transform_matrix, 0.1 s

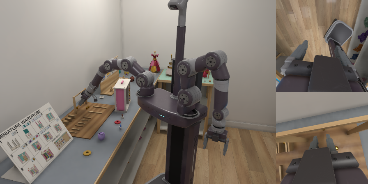R 291 -757 72, 35 -50 -79, -82 -57 0, 30. L 44 374 123, 0 -1 -100, 33 -94 1, 94. Base. Camera 989 863 867, -59 -71 -38, -77 64 -1
right matrix: 0.456 -0.819 0.349 0.291 -0.647 -0.574 -0.502 -0.757 0.611 0.004 -0.791 0.072; gripper: 0.030
left matrix: 0.943 0.333 0.001 0.044 0.333 -0.943 -0.005 0.374 0.000 0.005 -1.000 0.123; gripper: 0.094
base: 0.000 0.000 0.000

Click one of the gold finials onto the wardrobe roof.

right matrix: 0.424 -0.816 0.392 0.293 -0.592 -0.577 -0.563 -0.770 0.686 0.007 -0.728 0.071
left matrix: 0.943 0.334 0.002 0.044 0.334 -0.943 -0.004 0.374 0.000 0.004 -1.000 0.123
